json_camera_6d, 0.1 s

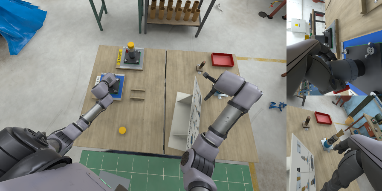R 367 -15 656, -4 48 88, 80 -51 32, 96, tips 15 -12 123, 26 105 124, 5 106 125, -16 106 122, -40 102 103. L -253 -108 912, -47 -15 87, -73 62 -29, 48, tips 18 -13 125, 23 -76 125, 5 -76 125, -12 -43 55, -28 -40 50. Base. Camera 923, 0 -36 -93
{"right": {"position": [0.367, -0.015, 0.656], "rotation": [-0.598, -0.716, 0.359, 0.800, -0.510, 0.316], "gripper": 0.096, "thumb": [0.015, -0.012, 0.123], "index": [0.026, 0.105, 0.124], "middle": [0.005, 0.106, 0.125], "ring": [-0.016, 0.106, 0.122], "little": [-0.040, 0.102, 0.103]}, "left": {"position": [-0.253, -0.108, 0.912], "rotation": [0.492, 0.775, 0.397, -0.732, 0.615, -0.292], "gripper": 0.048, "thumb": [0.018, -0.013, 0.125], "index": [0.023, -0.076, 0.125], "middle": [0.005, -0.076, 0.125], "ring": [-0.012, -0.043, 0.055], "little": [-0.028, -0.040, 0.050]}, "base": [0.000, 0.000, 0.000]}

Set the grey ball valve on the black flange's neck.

{"right": {"position": [0.366, -0.015, 0.657], "rotation": [-0.598, -0.717, 0.359, 0.800, -0.510, 0.315], "gripper": 0.096, "thumb": [0.015, -0.012, 0.123], "index": [0.026, 0.105, 0.124], "middle": [0.005, 0.106, 0.125], "ring": [-0.016, 0.106, 0.122], "little": [-0.040, 0.102, 0.103]}, "left": {"position": [-0.254, -0.110, 0.909], "rotation": [0.379, 0.847, 0.373, -0.838, 0.485, -0.250], "gripper": 0.033, "thumb": [0.020, -0.060, 0.108], "index": [0.021, -0.053, 0.119], "middle": [0.005, -0.055, 0.118], "ring": [-0.012, -0.042, 0.056], "little": [-0.027, -0.039, 0.051]}, "base": [0.000, 0.000, 0.000]}
